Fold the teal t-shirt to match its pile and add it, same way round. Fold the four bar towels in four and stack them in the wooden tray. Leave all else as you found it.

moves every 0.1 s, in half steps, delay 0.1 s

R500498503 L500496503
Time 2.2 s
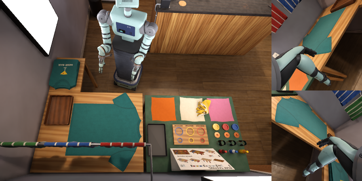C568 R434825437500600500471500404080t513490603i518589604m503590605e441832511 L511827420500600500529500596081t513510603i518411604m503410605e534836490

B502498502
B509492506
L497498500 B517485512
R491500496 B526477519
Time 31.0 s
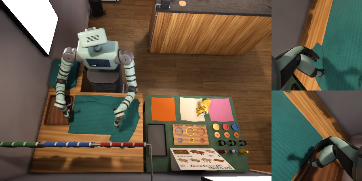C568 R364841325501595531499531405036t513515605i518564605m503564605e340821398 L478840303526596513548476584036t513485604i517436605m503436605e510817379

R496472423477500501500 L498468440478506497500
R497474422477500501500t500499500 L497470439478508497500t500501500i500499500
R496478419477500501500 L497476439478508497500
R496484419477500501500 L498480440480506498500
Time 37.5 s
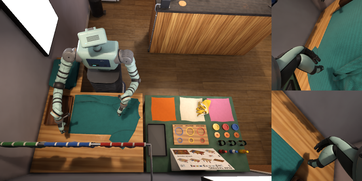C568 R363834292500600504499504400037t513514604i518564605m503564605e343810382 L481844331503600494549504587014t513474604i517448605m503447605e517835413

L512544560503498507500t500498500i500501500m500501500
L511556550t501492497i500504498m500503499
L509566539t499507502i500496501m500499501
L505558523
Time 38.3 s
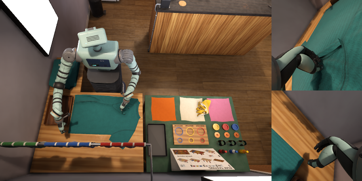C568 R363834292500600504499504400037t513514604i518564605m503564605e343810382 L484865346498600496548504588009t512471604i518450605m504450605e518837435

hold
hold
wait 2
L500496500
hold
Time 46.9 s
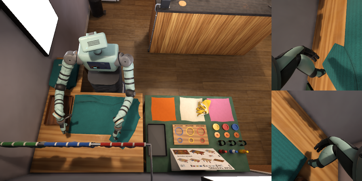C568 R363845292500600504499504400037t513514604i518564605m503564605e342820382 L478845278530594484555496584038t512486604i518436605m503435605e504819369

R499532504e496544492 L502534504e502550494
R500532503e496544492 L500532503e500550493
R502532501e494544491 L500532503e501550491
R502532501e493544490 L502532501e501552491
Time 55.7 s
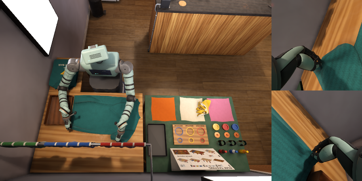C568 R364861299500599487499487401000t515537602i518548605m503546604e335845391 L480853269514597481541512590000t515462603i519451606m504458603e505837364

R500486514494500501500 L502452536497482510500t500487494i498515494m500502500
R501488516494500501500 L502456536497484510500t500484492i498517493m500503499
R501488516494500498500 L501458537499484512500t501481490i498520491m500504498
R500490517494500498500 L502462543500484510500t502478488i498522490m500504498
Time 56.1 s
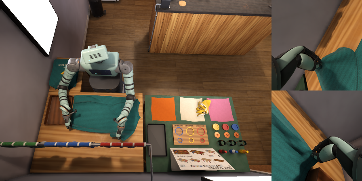C568 R364859302500598482499482402000t515537602i518548606m503546604e334846395 L480842278507598480527517595000t514461602i518451606m504460602e504842367

R502492518494500501500 L502466546499482509500t502476486i498523489m500504498
R503492520494500501500 L503470551499482509500i497523488
R502492521494500501500 L502470556500484507500t503477486m500503498e494518518
R502492521493500500500 L502474560500484507500e504516518
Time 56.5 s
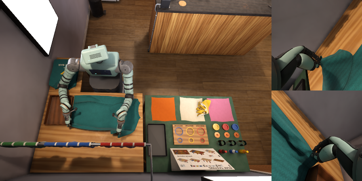C568 R364858305500598478499478402000t515537602i519548605m503546604e333848398 L480837287503598480514520597000t513458601i519452606m504462601e501845370

R501494523493500500500 L502478560500484507500i497522489m501503499e507514517
R501496520 L500484552501486506500e511510513
R498498513497500500500 L498488538501490506500t505481488e503508510
R500498507 L498492520
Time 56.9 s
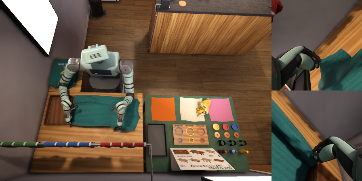C568 R364857309500597474499474403000t515537602i519548605m503546604e332849403 L481833299499598479501521598000t511456600i520454605m504465599e503849375

Lt504487493i497517492m500498502
Lt503494497i497512495m499495503
Lt503496499i498511496m499494504
hold
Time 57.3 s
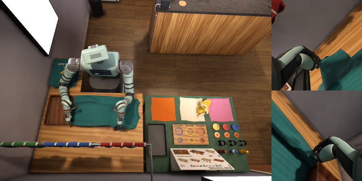C568 R365857309499596474499474404000t515537602i519548605m503546604e332849403 L481832300499598480501520598000t510456600i518453606m504465599e502849375

hold
L496494502t503496498m500495504
L494494501
Li498512495
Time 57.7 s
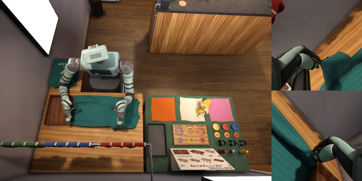C568 R365857309499596474499474404000t515537602i519548605m503546604e332849403 L481832300499598480501520598000t513455601i519453606m504464600e502849375

hold
hold
R498500503
L498496503
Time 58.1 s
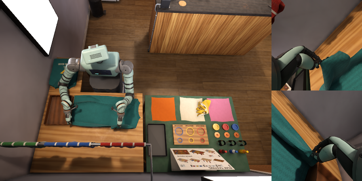C568 R365857309499596474499474404000t515537602i519548605m503546604e332849403 L480832300499598480501520598000t513455601i519454606m504464600e502849375

R498502503e502492504 L498498503e508492506
Re504484508 Le512484514
Re506476512 Le516476519
Re508472513 Le518472523
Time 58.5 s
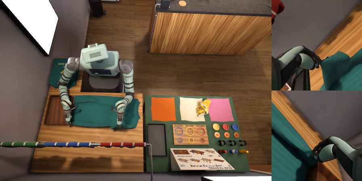C568 R364857309500597474499474404000t515537602i519548605m503546604e332848405 L480832300499598480501520598000t513455601i519454606m504464600e503848376

Re510470514 L502502501e519468526
Re510466514 Le518466527
Re510464514 Le515464528
Re511464513 Le515462528
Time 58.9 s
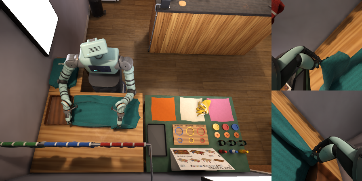C568 R364857309500597474499474404000t515537602i519548605m503546604e333841408 L480832300499598480501520598000t513455601i519454606m504464600e507841382

Re511464513 L502498504e514462525
Re510466510 Le511464523
Re510468507 L500498503e509466519
Re508472506 Le508470516
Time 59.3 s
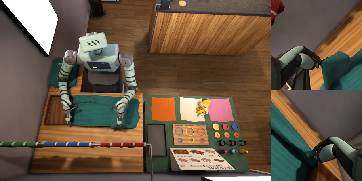C568 R364857309500597474499474403000t515537602i519548605m503546604e336833411 L480832300499598480501520598000t513455601i519454606m504464600e509833387

R500496503e507476505 Le505474513
Re505480503 Le503480510
L500496503
hold
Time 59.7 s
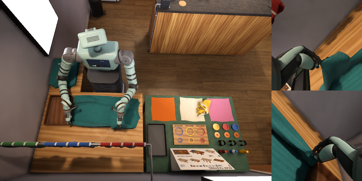C568 R364857309500597474499474403000t515537602i519548605m503546604e337827412 L480832300499598480501520598000t513455601i519454606m504464600e511828391

hold
R500492500
hold
hold
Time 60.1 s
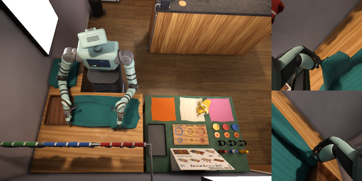C568 R364857309500597474499474403000t515537602i519548605m503546604e337827412 L480832300499598480501520598000t513455601i519454606m504464600e511827391

hold
hold
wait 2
R501496506498500499500 L501496513
R501496508496500499500 L502496528498498499500
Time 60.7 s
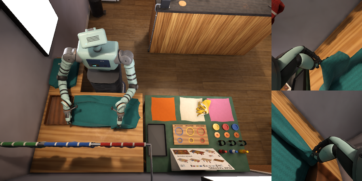C568 R364857310500596474499474404000t515537602i519548605m503546604e337827412 L480832301499598480501520598000t513455601i519454606m504464600e511828391

R501496513494500501500 L502496546498496499500
R500496517492500501500 L499496556497494500500
R502498518492500501500 L500498559497494500500t502494497m500497503e498516545
R502498518493500500500 L502498556498494499500t502491496i497515494
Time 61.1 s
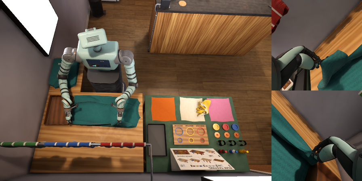C568 R364857312499595469499469405000t515537602i519548605m503546604e337828416 L480832310500597478498522597000t513455601i519454606m504464600e510831397

R502500518493500500500 L501498554500496500500t502489494i497517492m500498502
R501500516493500500500 L499502553500496500500t502490495i498516493
R501498516493500500500 L500500552498494499500t502494497i499513494m500496503
R500498517492500501500 L501498550498494499500t502496498i499512495m500495504
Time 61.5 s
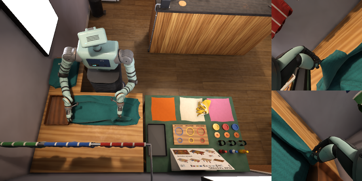C568 R364857315500593464499464407000t515537602i519548605m503546604e337829421 L480832322501597477494523597000t511455601i517453606m504466599e510835407

R500498517490500500500 L500500549498496499500
R502500518491500499500 L500502549500496500500
R502500518493500500500 L501508547500494500500e504508542
R500502517493500500500 L501518547
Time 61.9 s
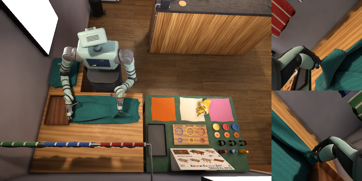C568 R364858319500591458499458409000t515537602i519548605m503545604e338831427 L480833332502597476490525596000t512455601i518454606m504466599e508838417

R501504516493500500500 L502526546500496500500
R502504518492500501500 L500530544
R502504518492500501500 L500536542502496501500
R500506517493500500500 L500540542502496501500
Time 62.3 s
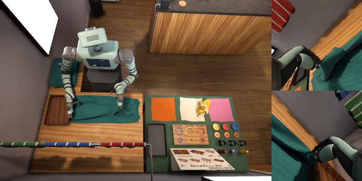C568 R364859322499588453499453412000t515537602i519548605m503545604e340832432 L480840342503597475488525596000t512455601i518454606m504466599e511839428

R500508517493500500500 L501540540500496500500
R502508518493500500500 L501538537500496500500e520494544
R501508520493500500500 L498540533
R502508518493500500500 L500540532
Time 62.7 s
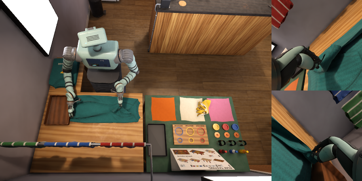C568 R364861326500586448499448414000t515537602i519548605m503545604e342833438 L480849350504597476485525596000t512455601i518454606m504466599e514838440

R502512518493500500500 L499542529
R500514517492500501500 L499542526
R501510516 L501534520
R501506513497500500500 L501524513
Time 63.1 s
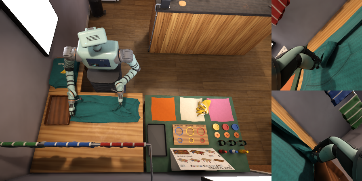C568 R364864329499583444499444417000t515537602i519548605m503545604e346835443 L479859356504597476485525596000t512455601i518454606m504466599e518836447

L500512507
L500502503
R500498500
hold
hold
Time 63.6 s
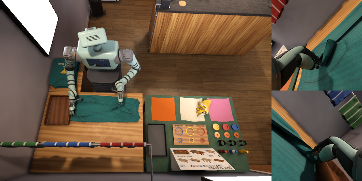C568 R364865330499582443499443418000t515537602i519548605m503545604e348835445 L480862357504597476485524596000t512455601i518454606m504466599e519835449

hold
L501498498
L504500498
hold
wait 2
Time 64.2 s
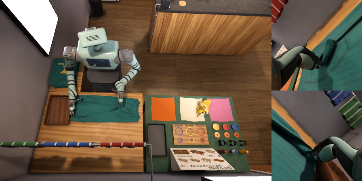C568 R364865330499582443499443418000t515537602i519548605m503545604e348835445 L480862357504597476485524596000t512455601i518454606m504466599e519835449

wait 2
R500498500
hold
R500496500
R499498502 L500500503e505498496
R499500504 L501506506
R501500506 L500510507
R501500506 L500510507
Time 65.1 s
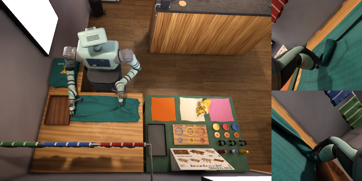C568 R364866330499582443499443418000t515537602i519548605m503545604e348835446 L480863357504597476485524596000t512455601i518454606m504466599e520835449

L501506506
hold
hold
hold
